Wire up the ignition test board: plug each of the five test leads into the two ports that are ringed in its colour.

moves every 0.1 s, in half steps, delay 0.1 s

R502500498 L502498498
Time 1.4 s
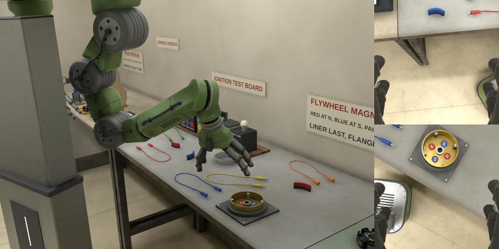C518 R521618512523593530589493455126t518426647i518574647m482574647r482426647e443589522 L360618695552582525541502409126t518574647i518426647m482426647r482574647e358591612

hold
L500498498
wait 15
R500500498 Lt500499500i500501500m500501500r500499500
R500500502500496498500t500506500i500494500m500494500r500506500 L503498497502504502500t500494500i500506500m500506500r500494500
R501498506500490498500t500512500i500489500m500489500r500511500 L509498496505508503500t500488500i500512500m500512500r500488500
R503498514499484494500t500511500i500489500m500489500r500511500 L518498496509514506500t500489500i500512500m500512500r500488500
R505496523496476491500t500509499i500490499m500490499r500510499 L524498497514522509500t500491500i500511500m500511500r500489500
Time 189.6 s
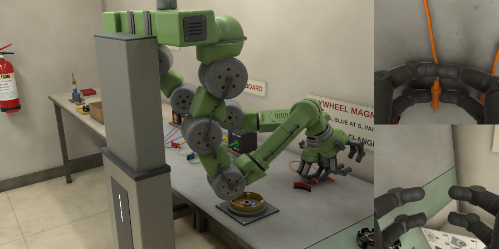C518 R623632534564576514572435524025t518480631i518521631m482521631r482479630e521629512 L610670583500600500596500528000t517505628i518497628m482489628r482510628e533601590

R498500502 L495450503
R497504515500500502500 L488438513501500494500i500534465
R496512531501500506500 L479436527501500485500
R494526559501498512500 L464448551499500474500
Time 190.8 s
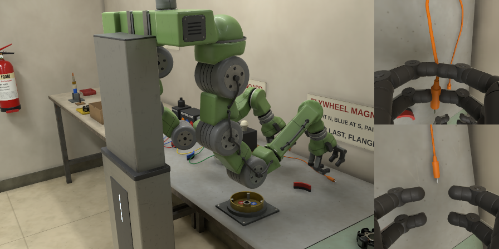C518 R622651574538590519587458524025t518480631i518521631m482521631r482479630e539627523 L592648612552586498583451528000t518505628i518496629m482489628r482509628e490622600

R499520541504498509500
R498508519 L498500498502500500500
hold
hold
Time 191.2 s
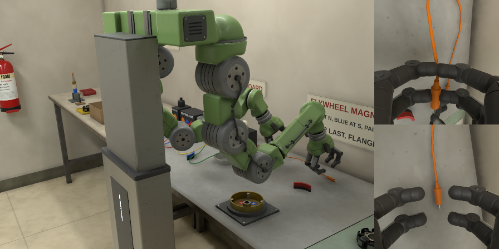C518 R621657585531593521590465525025t518480631i518521631m482521631r482479630e544625528 L591648614554584497581449528000t518505628i518496629m482489628r482509628e487623600

hold
hold
hold
R500500498 L500498498
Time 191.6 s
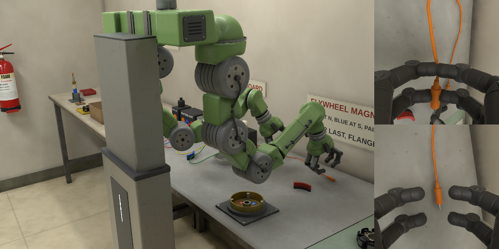C518 R621657584531593522590464525025t518480631i518521631m482521631r482479630e544626528 L591647613554584498581449528000t518505628i518496629m482489628r482509628e487623600

hold
Lr500466469
hold
hold
R503504503495498507500
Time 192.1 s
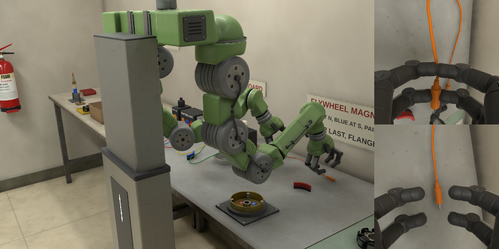C518 R621657584531593522590464525025t518480631i518521631m482521631r482479630e544626528 L591647613554584498581449528000t518505628i518496629m482489628r482510628e487623600

R506510509489496515500
R511518514482494522500
R514528517478494529500
R514532517476494532500
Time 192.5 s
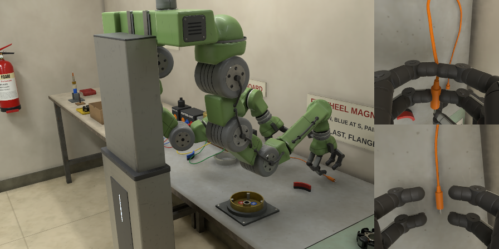C518 R623660586518597513593479531025t518480631i518521631m482521631r482479630e550622533 L591647613554584498581449528000t518505628i518496629m482489628r482510628e487623600

R512530516480494529500
R506530511485494517500
R501528504493496508500
R498522498
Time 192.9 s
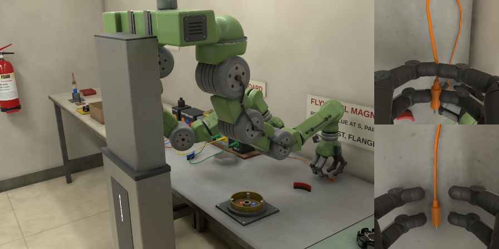C518 R625668589500600500593500536025t518480631i518521631m482521631r482480630e563613543 L591648613554584498581449528000t518505628i518496629m482489628r482510628e487623600

R500512498
hold
hold
Rt500503500i500497500m500497500r500503500
Rt500505500i500495500m500495500r500505500
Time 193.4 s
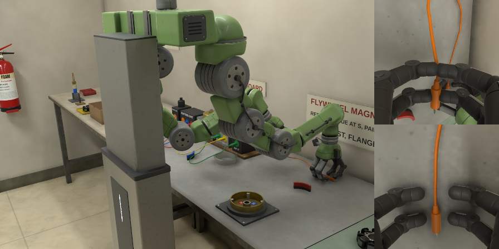C518 R625670589500600500593500536025t518480631i518521630m482521630r482480630e563613543 L591647613554584498581449528000t518505628i518496629m482489628r482510628e487623600

R498500498
Rt500503500i500495500m500495500r500505500
Rt500502500i500495500m500495500r500505500
Rt500502500i500495500m500495500r500505500
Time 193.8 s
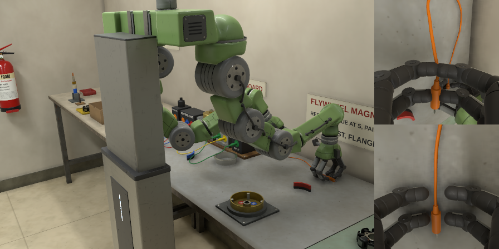C518 R625670589500600500593500536016t518484630i518516630m482516630r482484630e563613543 L591647613554584498581449528000t518505628i518496629m482489628r482510628e487623600

Rt500503500i500495500m500495500r500505500
Rt500503500i500495500m500501500r500499500
Rt500504500i500495500m500501500r500499500
Rt500504500i500495500
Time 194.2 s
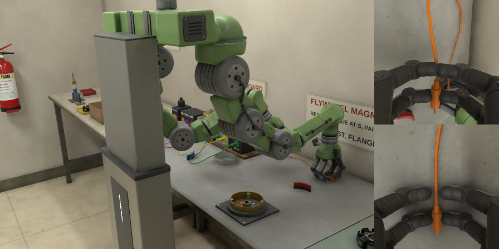C518 R625670589500600500593500536006t518488630i518510630m482513631r482487631e563613543 L591647613554584498581449528000t518505628i518496629m482489628r482510628e487623600

Rt500504500i500495500
Rt500504500i500495500
Rt500504500i500495500
Rt500504500i500494500
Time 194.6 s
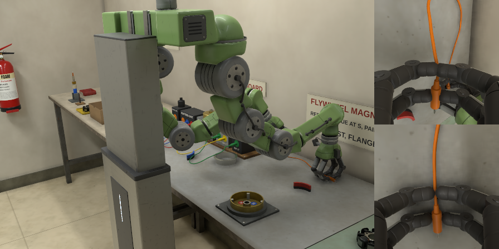C518 R625670589500600500593500536000t518491631i518507631m482514630r482487630e563613543 L591647613554584498581449528000t518505628i518496629m482489628r482510628e487623600

Rt500505496i500491494m500491496r500509496
Rt500516487i500476480m500476484r500524484
Rt501524477i500466464m500466470r500534470
Rt501525477i500465461m500466467r500534467
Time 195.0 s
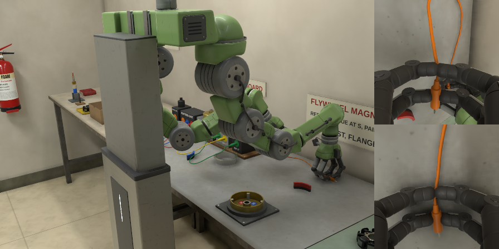C518 R625670589500600501593500536000t518492631i518505631m482512630r482488630e563613543 L591647613554584498581449528000t518505628i518496629m482489628r482510628e487623600

Ri500466463m500465467r500535467
R498494500t503523479i500464463m500464467r500536467
R498486500m500463467
R500472500t503523479i500462461r500536467 L492494502498494498500
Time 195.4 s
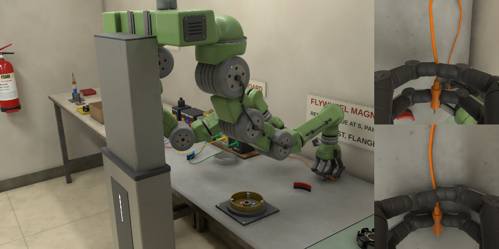C518 R625670589500600500593500536000t516497628i518504630m482511628r482490628e563613543 L591647613554584498581449528000t518505628i518496629m482489628r482510628e487623600

R498460498t504523478i500462459m500462466 L487490505496488499500
R493448495500494498500i500461458r500537466 L477482509493482497500
R488444492501486494500t504523477 L468474513489474496500
R477440488501470487500r500537465 L457468517487466495500
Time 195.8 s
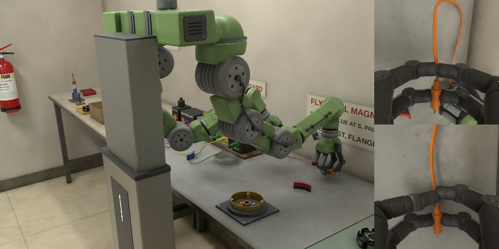C518 R625663589501600500593499538000t515498628i518505632m482511629r482490629e563612543 L589645614555583499578449536000t518505628i518496629m482489628r482510628e485623599

R464436483500454482500m500462465 L451462519485462495500
R453428479499438474500i500462457 L449460521482460494500
R446420475495426466500e426506460 L449460521482458492500e483502497
R441416472488422462500e456500477 L449460521482458492500e465498491
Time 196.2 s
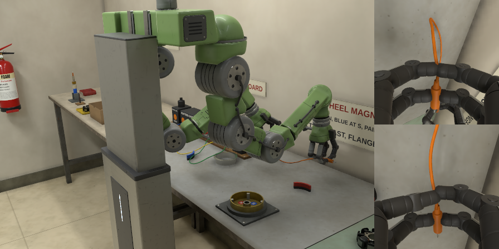C518 R618649586514599504575487565000t515498628i518505632m482511629r482490629e553614538 L579638619558581505563451561000t518505628i518496629m482489628r482510628e477624598

R438414470483420461500 L449460521481458490500
R439416472479422459500 L450460523481458490500
R441416472473424459500 L451460521481460488500
R443414471469428458500 L451462521481460488500
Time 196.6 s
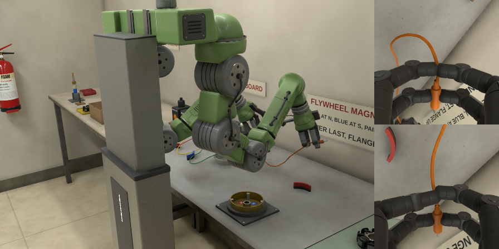C518 R608633581536593509529480593000t515498628i518505632m482511629r482490629e538617529 L570630623561578512540457581000t518505628i518496629m482489628r482510628e470623596

R443418471465432458500 L453464520481462488500
R449426474465440460500 L461468517483468489500
R459440480469452468500 L470476512488476492500
R470458486477468476500 L479482508492484493500
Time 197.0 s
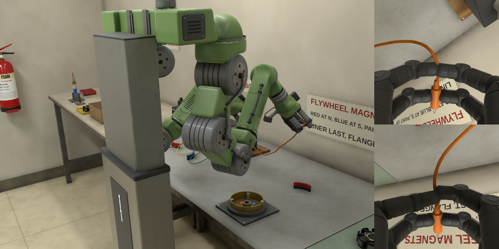C518 R596614575558581513475502597000t515498628i518505632m482511630r482491630e526615519 L560622628564575519511467594000t518505628i518496629m482489628r482510628e464623594

R484474491486482484500 L487490505495490497500
R493488495492492493500 L495496503498496498500
L498498500
hold
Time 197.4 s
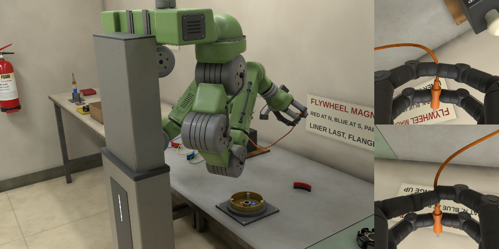C518 R591606572567573515457521588000t515498628i518505632m482511630r482491630e523614515 L556619630565573521499473596000t518505628i518496629m482489628r482510628e462623593

hold
hold
B500501500
B499504501
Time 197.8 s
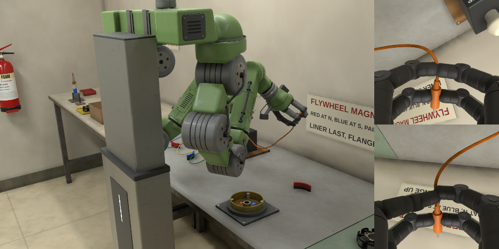C518 R591606572567573514457522588000t515498628i518505632m482511630r482491630e523614515 L556619630565573521499473596000t518505628i518496629m482489628r482510628e462623593

R498500500 B499510502
B498517504
B497524506
B496530507
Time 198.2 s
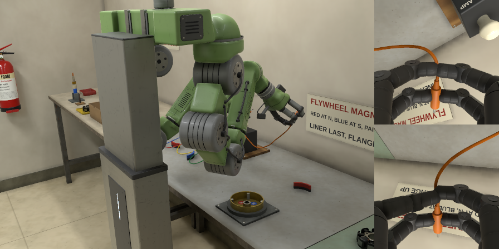C518 R588606577566573515456521587000t515498628i518505632m482511630r482491630e520614519 L553619634565573522499472596000t518505628i518496629m482489628r482510628e459623596

B495536508
B494542510
B493548512
B493552513
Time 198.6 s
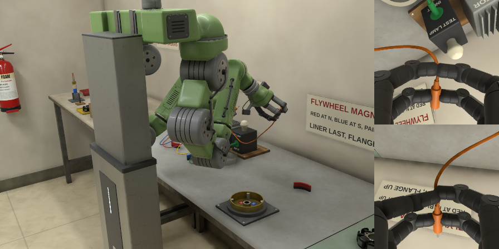C518 R577606593566573517454521586000t515498628i518505632m482511630r482490630e511614531 L540619649564573524496472596000t518505628i518496629m482489628r482510628e448623607

B492556513
B491560514
B491564515
B491566516
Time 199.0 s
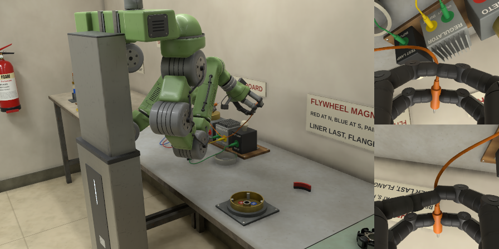C518 R559606616565573520450522584000t515498628i518505632m482511630r482490630e496614551 L519619671563573526492473596000t518505628i518496629m482489628r482510628e431623624

B490568516
Ri500461456m500462464 B490569517
B490569517
B490569517
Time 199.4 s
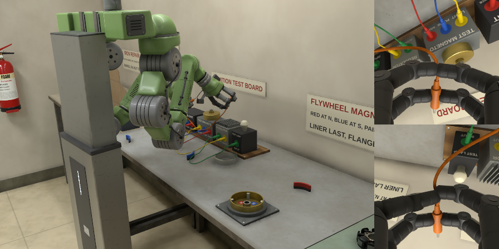C518 R536606643564573523446522582000t515497628i518505632m482511630r482490630e477614575 L494619696562573529487473595000t518505628i518496629m482489628r482510628e408623644

B490567516
B491566515
B491563515
B492560514
